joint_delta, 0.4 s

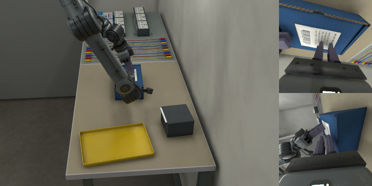R joints 28 23 -93 35 -3 63 -66, 354 -103 96, 5 96 -26, -1 -26 -97, 11. L joints 2 3 -51 72 20 -56 31, 374 3 86, 34 -2 -94, 5 100 -1, 19. Torso joints 701. Base. Camera 254 -1438 913, 9 83 -56, 99 -11 0

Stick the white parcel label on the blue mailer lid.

R517629497628492503501500 L527452451462549480500501 B500500500
